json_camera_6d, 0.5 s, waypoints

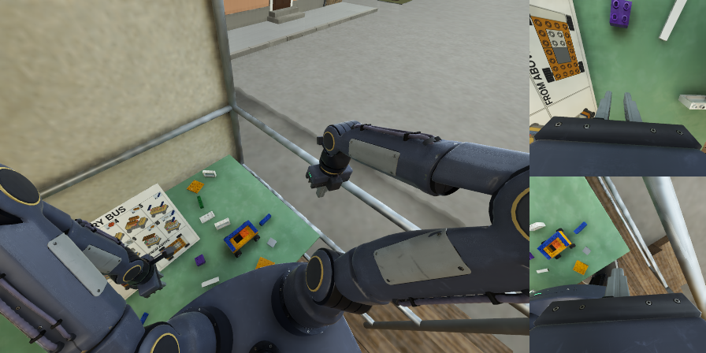R 177 52 596, 0 62 78, 97 -19 15, 0. L -363 364 655, -1 62 79, 56 65 -51, 22. Base. Camera 805, 0 -62 -79
{"right": {"position": [0.177, 0.052, 0.596], "rotation": [-0.240, -0.760, 0.604, 0.971, -0.189, 0.148], "gripper": 0.000}, "left": {"position": [-0.363, 0.364, 0.655], "rotation": [0.830, -0.435, 0.350, 0.558, 0.654, -0.510], "gripper": 0.022}, "base": [0.000, 0.000, 0.000]}

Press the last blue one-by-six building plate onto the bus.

{"right": {"position": [0.177, 0.052, 0.596], "rotation": [-0.240, -0.760, 0.604, 0.971, -0.189, 0.148], "gripper": 0.000}, "left": {"position": [-0.413, 0.458, 0.581], "rotation": [0.544, -0.659, 0.520, 0.839, 0.430, -0.333], "gripper": 0.022}, "base": [0.000, 0.000, 0.000]}
